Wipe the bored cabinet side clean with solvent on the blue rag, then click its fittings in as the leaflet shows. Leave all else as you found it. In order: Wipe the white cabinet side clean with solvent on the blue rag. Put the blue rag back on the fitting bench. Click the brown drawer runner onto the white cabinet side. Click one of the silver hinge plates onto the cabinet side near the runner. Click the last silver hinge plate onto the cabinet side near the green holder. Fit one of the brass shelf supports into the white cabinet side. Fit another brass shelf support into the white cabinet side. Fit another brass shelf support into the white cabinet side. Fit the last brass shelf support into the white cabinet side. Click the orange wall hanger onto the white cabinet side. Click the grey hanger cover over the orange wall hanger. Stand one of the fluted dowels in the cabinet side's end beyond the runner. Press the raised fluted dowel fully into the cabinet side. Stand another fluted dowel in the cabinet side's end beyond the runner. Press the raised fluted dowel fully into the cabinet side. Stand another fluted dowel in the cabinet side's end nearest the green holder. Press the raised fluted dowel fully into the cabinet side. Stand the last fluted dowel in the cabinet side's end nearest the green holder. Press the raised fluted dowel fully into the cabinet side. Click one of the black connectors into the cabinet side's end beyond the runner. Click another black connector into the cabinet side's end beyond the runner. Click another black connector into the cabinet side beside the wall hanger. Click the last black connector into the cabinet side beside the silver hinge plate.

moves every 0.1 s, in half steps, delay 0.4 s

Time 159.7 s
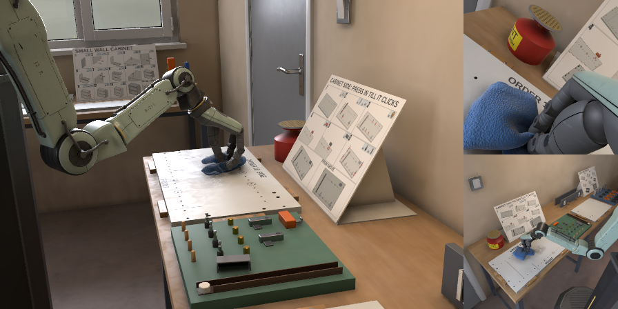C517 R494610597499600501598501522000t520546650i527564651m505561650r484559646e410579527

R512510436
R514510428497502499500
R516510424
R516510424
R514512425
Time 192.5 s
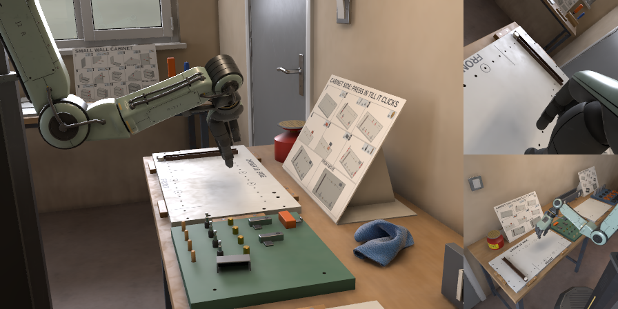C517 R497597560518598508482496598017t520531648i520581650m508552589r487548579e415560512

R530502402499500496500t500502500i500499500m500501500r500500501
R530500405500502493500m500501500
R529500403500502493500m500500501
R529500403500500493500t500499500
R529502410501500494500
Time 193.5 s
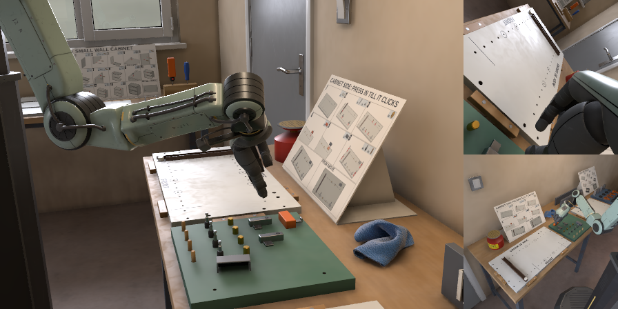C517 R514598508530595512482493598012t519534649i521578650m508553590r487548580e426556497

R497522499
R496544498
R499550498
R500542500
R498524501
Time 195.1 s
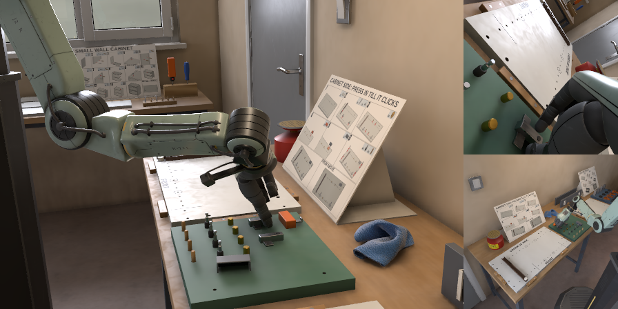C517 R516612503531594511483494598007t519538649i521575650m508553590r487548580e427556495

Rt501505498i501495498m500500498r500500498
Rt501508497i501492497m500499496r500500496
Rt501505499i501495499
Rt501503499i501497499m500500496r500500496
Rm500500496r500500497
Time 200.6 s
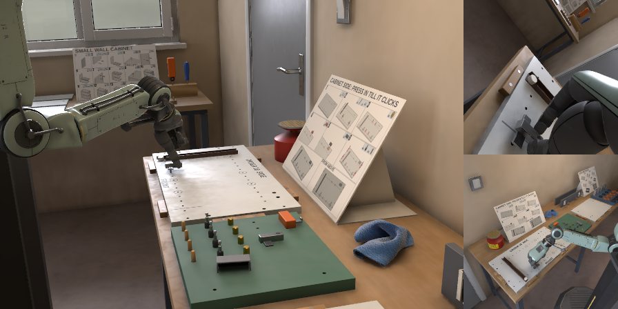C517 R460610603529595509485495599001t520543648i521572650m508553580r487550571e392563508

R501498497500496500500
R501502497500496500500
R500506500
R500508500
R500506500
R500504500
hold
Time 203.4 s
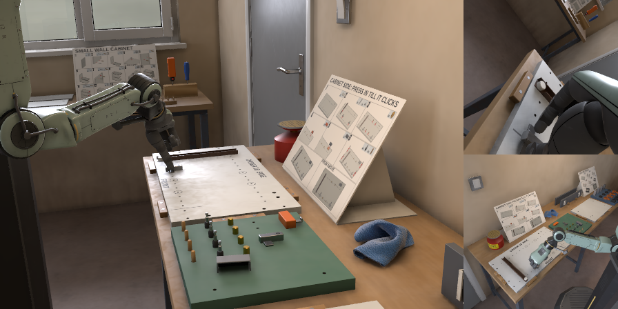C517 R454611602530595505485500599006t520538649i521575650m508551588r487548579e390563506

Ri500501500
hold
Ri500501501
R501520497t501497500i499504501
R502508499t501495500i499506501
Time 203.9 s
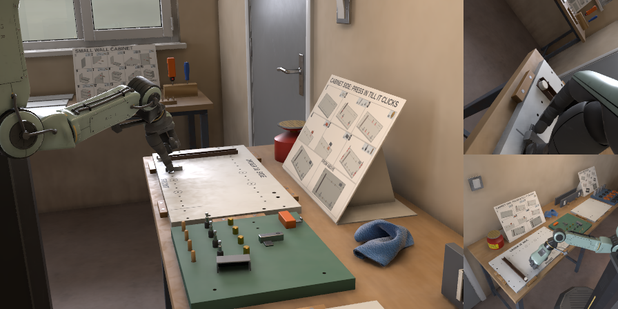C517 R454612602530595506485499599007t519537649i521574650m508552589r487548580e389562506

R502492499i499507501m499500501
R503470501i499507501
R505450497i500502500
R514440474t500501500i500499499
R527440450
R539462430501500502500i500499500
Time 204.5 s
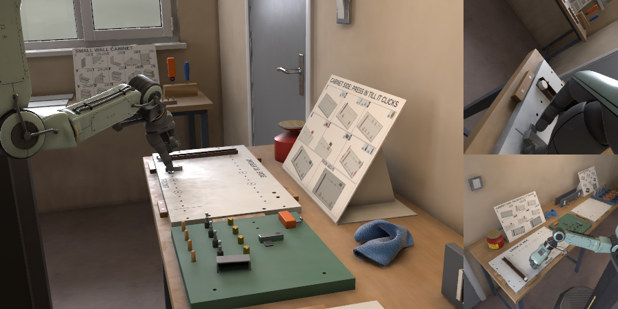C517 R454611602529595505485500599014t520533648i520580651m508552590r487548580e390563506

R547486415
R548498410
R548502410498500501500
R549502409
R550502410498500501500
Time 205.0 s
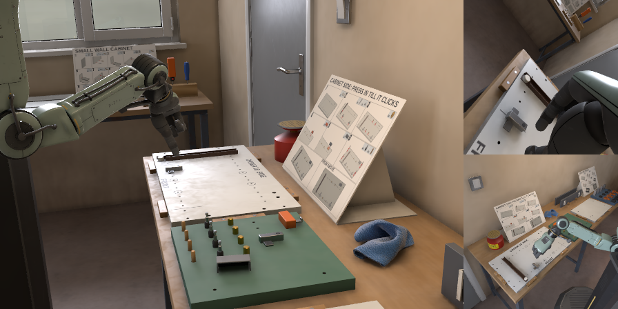C517 R461597590529595506484499599013t520534648i521579650m508552590r487548580e389563506

R550502410
R549502409498500501500
R549502409
R549502411498500501500
R550500410
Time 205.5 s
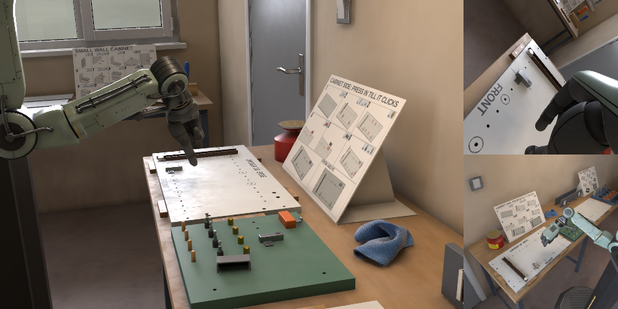C517 R475597565528596507484497599013t520534648i521579650m507552590r487548580e389563507

R550500410498502501500
R549500409499502503500
R549502409
R550502410498500501500
R550500410
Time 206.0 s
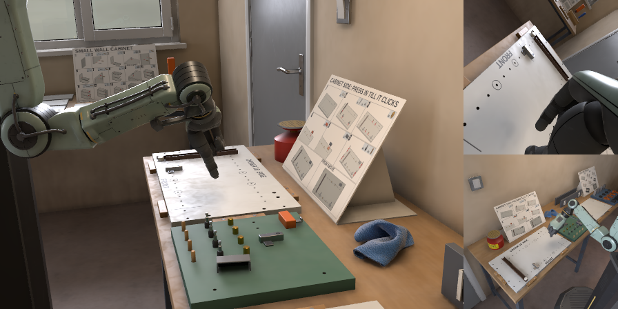C517 R489597540528596508484496599013t520534648i521579650m507552590r487548580e398562508

R549500409498500501500
R548500410
R548500410498500501500
R548500410
R549500411498500501500
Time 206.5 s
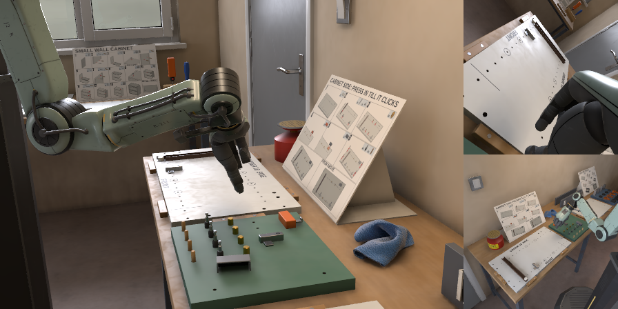C517 R503597515526596509484495599013t520534648i521579650m507552590r487548580e414560502

R547500415
R532510440
R516520467500502500500
R507514488
hold
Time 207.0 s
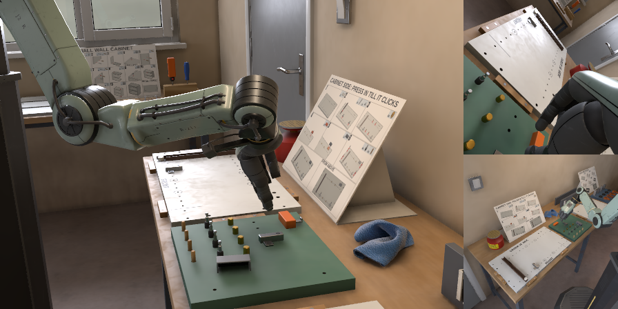C517 R517598490525596510483495598013t520534648i521579650m507552590r487548580e432552491

hold
R500524500498500501500
R499546498
R499548498
R497542499499500498500
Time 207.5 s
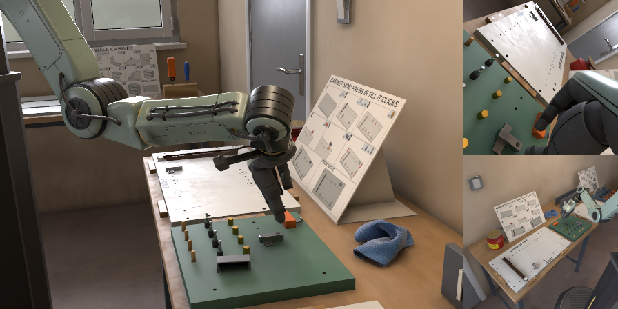C517 R520600484525596510484494599013t520534648i521579650m507552590r487548580e438548485

R498524501
R500506500
R500500500
hold
Rt500501500i500498500
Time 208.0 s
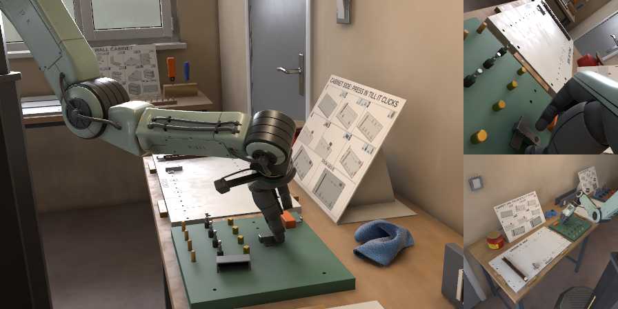C517 R520611483524597509484495599013t520534648i521579650m507552590r487548580e439548485

R500502500t500504500i501494500
hold
R500502500t499504500i500494500
Rt500504500i500494500
Ri500494500
Rt500504500i500498500
Rt500504500
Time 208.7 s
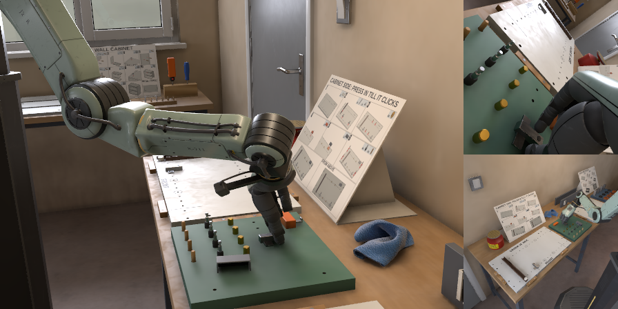C517 R520612483525596509484495599007t520537649i521574650m507552590r487548580e439548485

Rt500503499i501494498m500500499
Rt501506498i502490497m501500497r500500497
Rt501509497i502486496m501499496r500500496
Ri502487496m500500496
Ri502488496m500500496r500500497
R499498498m500500496r500500497
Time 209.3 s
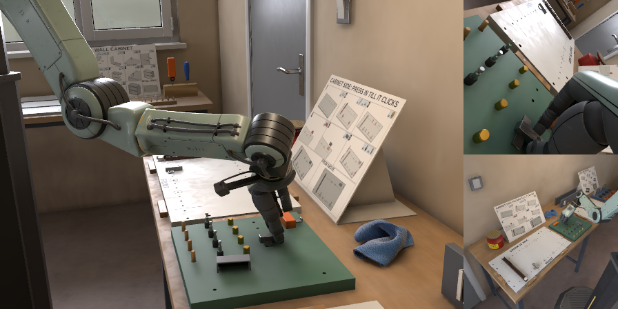C517 R520612483525596509484495599002t519541649i521571651m507552590r487548580e438548485

R500490500m500500496r500500497
R501476502m500500496r500500497
R501452502m500500496r500501497
R496436505
R476438528t501510497i501490497m500501497r500501497
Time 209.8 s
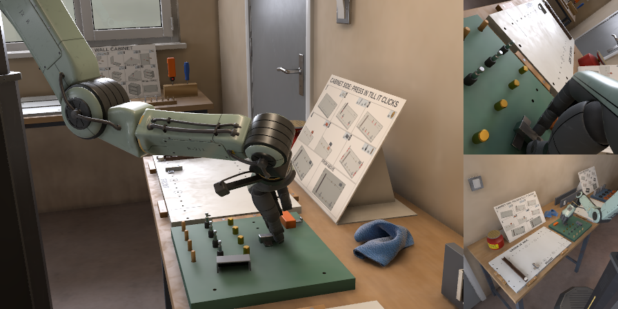C517 R520612483525596509484495599001t519541648i522569651m508552584r487549574e438548485

R455450552
R441470569499500503500
R432490578m500501498r500502499
R430500581
R430502581
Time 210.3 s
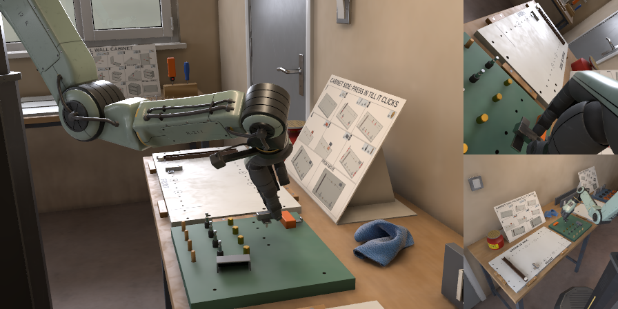C517 R518599486525596508484496599001t519540649i522568650m508552578r487550570e435550487

R428502580
R428502580502500503500
R428502583
R430506581501498502500
R437528571
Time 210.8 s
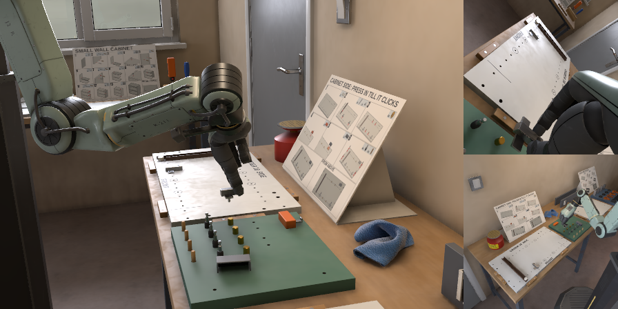C517 R499595507524597507484496599002t519540648i522568651m508554575r487552568e416559499

R449552556
R469562533
R489560512
R499538503
R500512500501500502500
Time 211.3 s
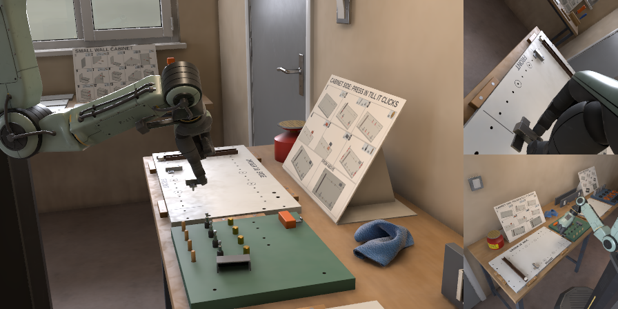C517 R480597528523597507484497599002t519540648i522568651m508554575r487552568e394563507

hold
hold
R498502501
R498506504
R498508504
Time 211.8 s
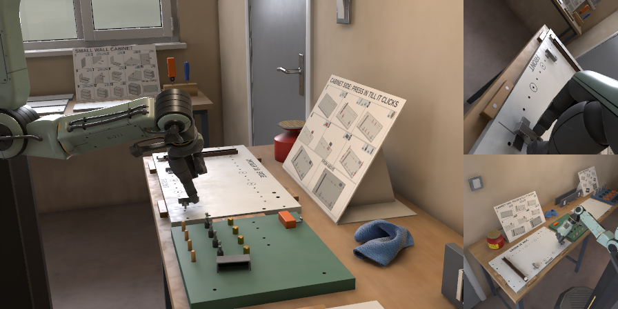C517 R476609533522597508484496599002t519540648i522568651m508554575r487552568e388563508

R498506501
R500506500
R500506500t503510497
R500504500
hold
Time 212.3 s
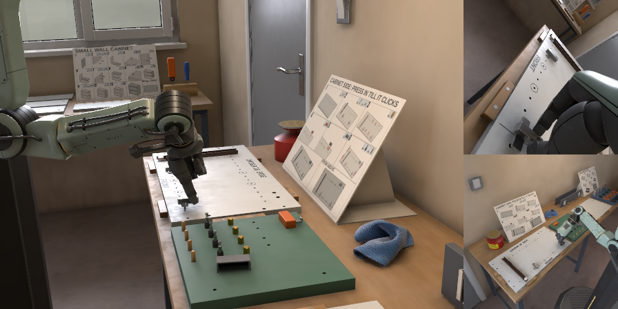C517 R475610533522597508484496599002t519540648i522568651m508554575r487552568e387563508

hold
R500502500t501507498i501493498
R500506500t500503499i500498499
R500506500t500499500i500501500
R500504500
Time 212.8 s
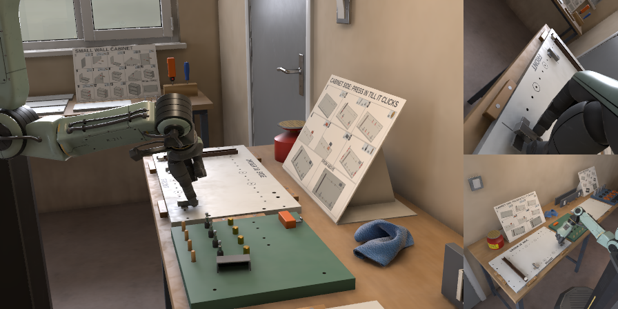C517 R475611533522597508484496599002t520540648i522568651m508554575r487552568e387563508

Ri500501500
Rt501499500i500501500
R500498500t500497500i499503500
R500496500t500496500i499504500
R500490500t500498500m500500502r500499502
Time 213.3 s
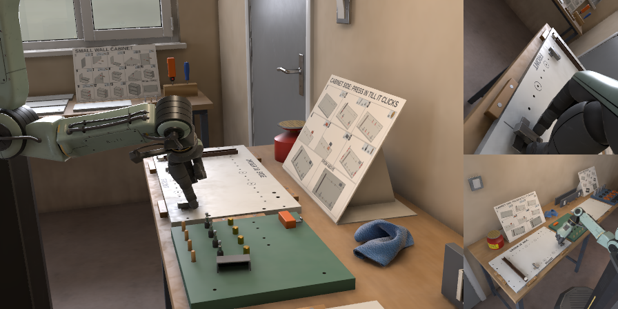C517 R475612533522597508484496599004t519538648i522569651m508554575r487552568e387563508

R497484499i500503500r500498506
R481488493494502499500t500502500m500498508r500499506
R464496490492502498500m500497508r500499507
R474504494494502499500t500502500m500499508r500499506
R492510498m500501506
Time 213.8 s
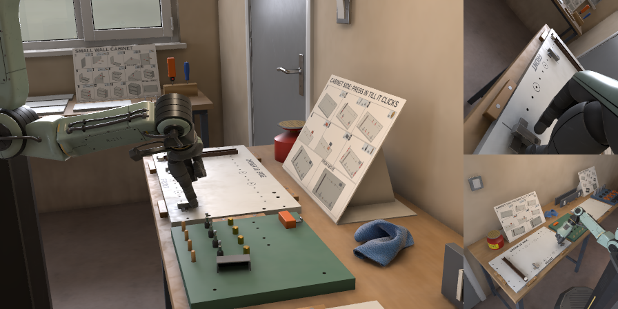C517 R475611533522597508484496599010t519535648i521574651m508554576r487551569e387563508

R500514500
R502516499m500500503r500499501
R499518498
R497522499
R500522500
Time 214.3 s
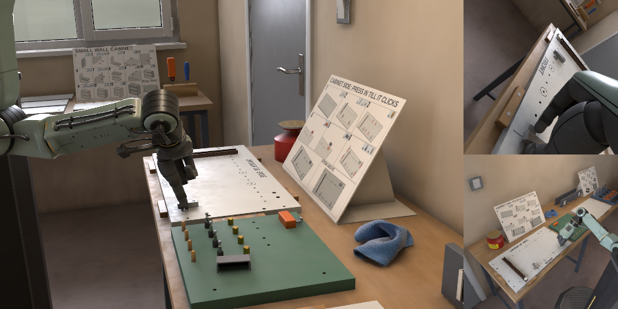C517 R470611532523597503485500599007t519537649i521575651m508552587r487549579e381562509

hold
hold
R502508499t501499501i500503500
R502492499
R503472501t501498500
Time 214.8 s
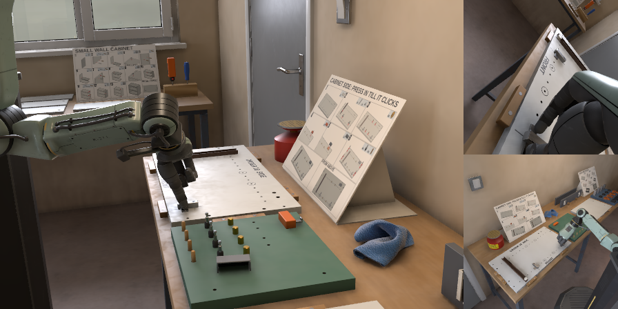C517 R470612532524597505485499599007t519537649i521574650m508552589r487548579e381562509

R503452498t500499500
R509444489499510503500
R521446478500524507500
R530464473502530506500
R531482471503532508500
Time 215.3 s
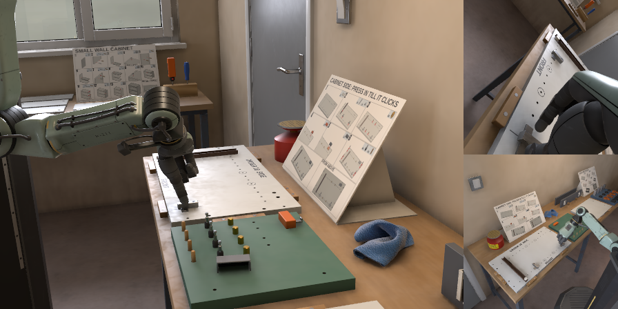C517 R471608532523597504485500599010t520536649i521577650m508552589r487548579e382562509

R531492471503532508500
R532496469502532506500
R532498469502532506500
R530500470503532505500
R530500470503532505500
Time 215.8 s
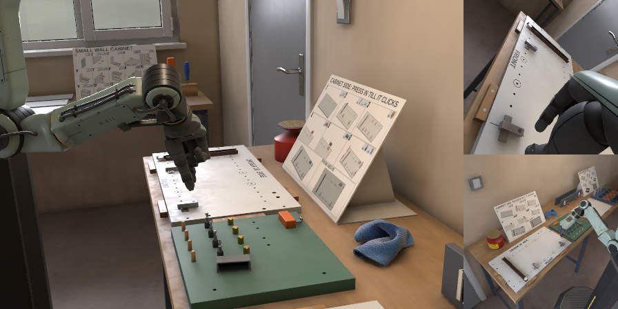C517 R477598525517598500510498599010t520535649i521577650m508552589r487548579e387563509

R529500468504532507500
R530500470503532505500
R530500470505534504500
R529500468505534504500
R531500467505532504500
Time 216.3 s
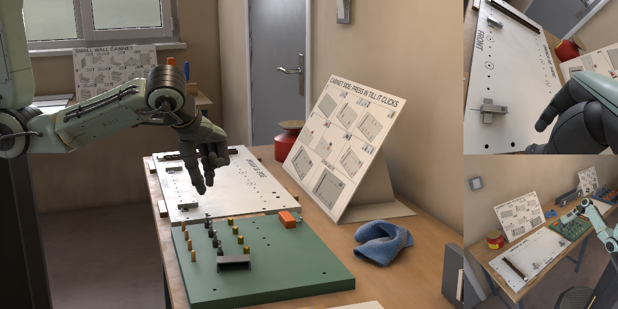C517 R486597516511599499540496591010t520535649i521577650m508552589r487548579e391563508

R530500470505532504500
R529502471504530502500
R520510477503522501500
R513518487503514501500
R504514495
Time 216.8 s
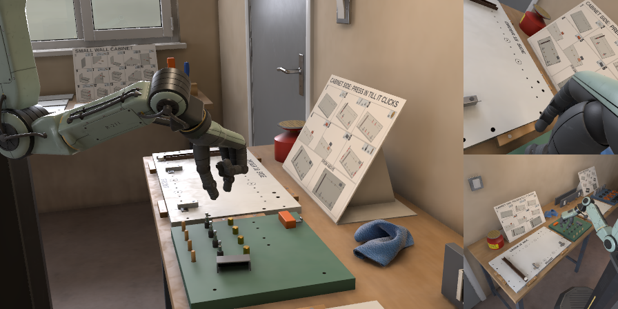C517 R494597508506600502567495574010t520535649i521577650m508552589r487548579e395563507

R502504499499502498500
hold
hold
R498522501
R496544501
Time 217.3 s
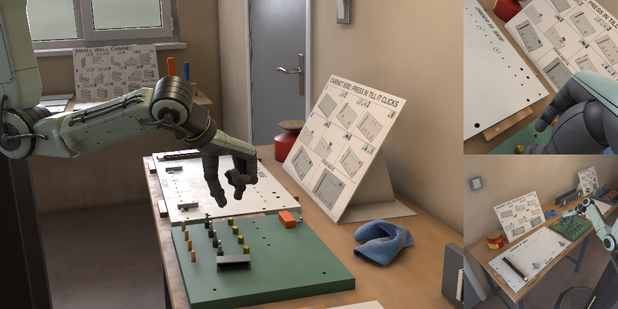C517 R498600503505600504578494562010t520535649i521577650m508552589r487548579e396563506

R496550501
R498542501
R498526501
R500508500
hold
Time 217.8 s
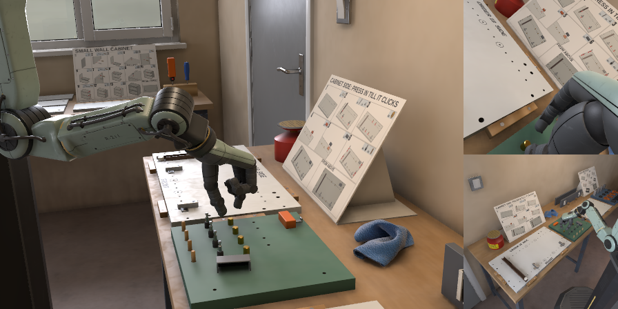C517 R498606504505600504578494562010t520535649i521577650m508552589r487548579e394563507

hold
R500502500t500504499i500498500
Rt499507499i500495500
hold
Rt500504500i501495500
Rt500503500i500495500
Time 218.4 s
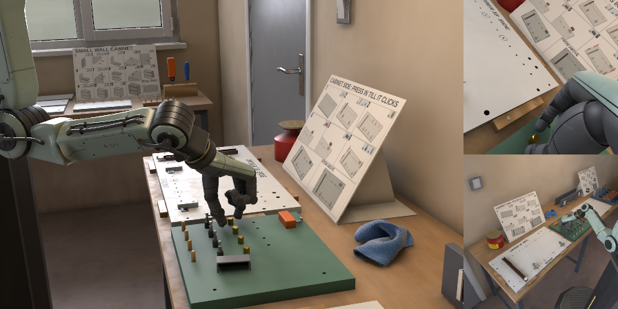C517 R498611504505600504578494562010t520535649i521577650m508552589r487548579e393563507

Rt500503500i500495500
Rt501500500i500498500
Rt501504499i501495498m500500499r500500499
Rt501508497i501492496m500500496r500500496
Rt501510497i502491497
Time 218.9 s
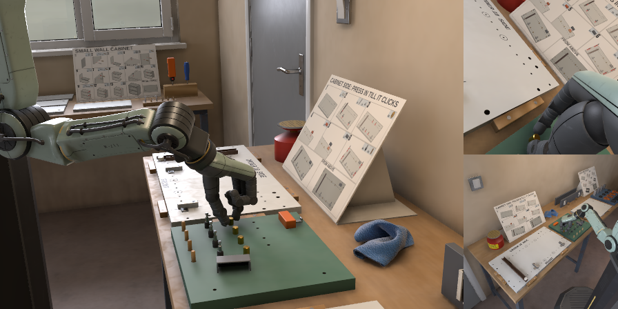C517 R498611504505600504578494562000t519542649i521571651m508552589r487548579e393563507

Rt501510497m500500496r500500496
Rm500500496r500500497
Ri501491497m500500496r500500497
R500490500m500500496r500500497
R500474500m500500496r500501497
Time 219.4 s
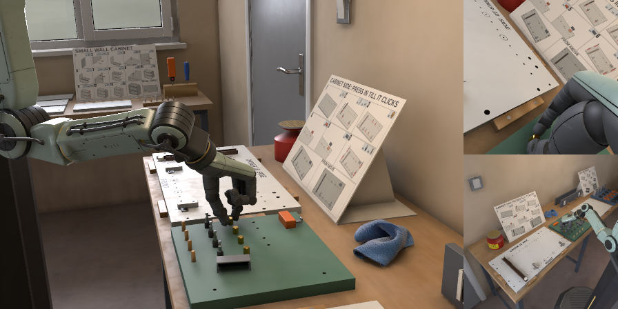C517 R498611504505600504578494562000t519543648i522569650m508552586r487548576e393563507

R501454502
R501438509m500500497r500501497
R504438538
R508450569m500501498r500501498
R511472591
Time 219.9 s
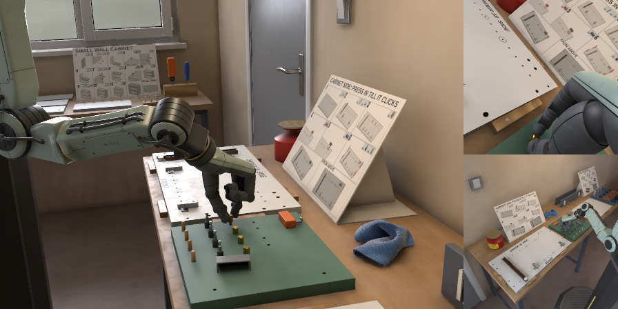C517 R498609504505600504578494562000t519543648i522569650m508552580r487548571e394563507

R512492600m500501498r499502499
R512500603
R512500603
R510500604
R510500604
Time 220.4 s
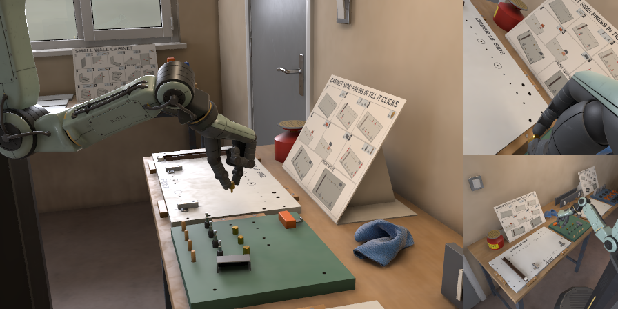C517 R499595517505600503578494562000t519543648i522569650m508553577r487550568e394563507

R512500603
R512500603
R512500603
R513500602
R515502604
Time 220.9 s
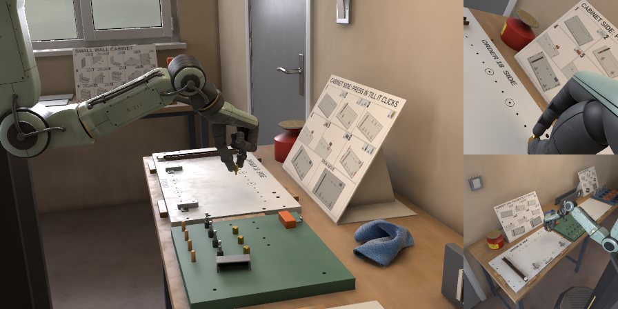C517 R502595547505600503578494562000t519543648i522569650m508554575r486552567e397562509

R512508603
R510528593
R509550574
R505558543
R502554513
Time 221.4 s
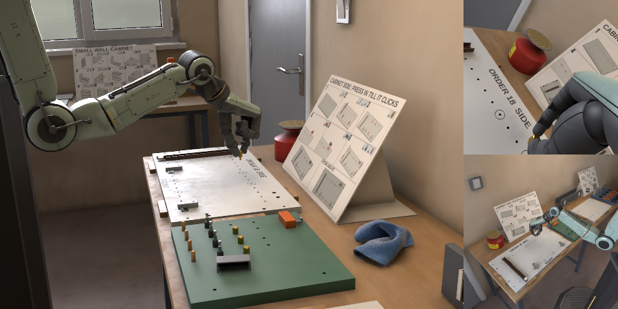C517 R505595576505600503578494562000t519543648i522569650m508554575r486552567e407561515

R500532500
R501512497
hold
hold
R500504500
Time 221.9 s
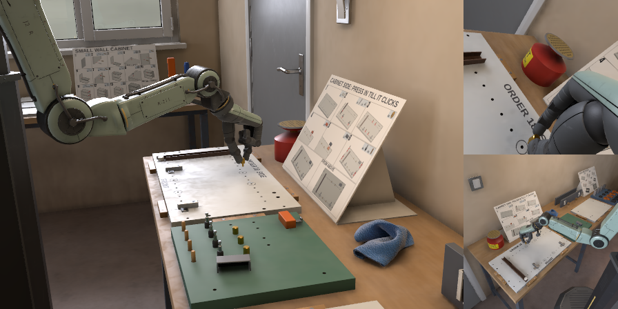C517 R506607592505600503578494562000t519543648i522569650m508554575r486552567e411560521

R498508501
R498508501
R498508501
R500506500
R500506500
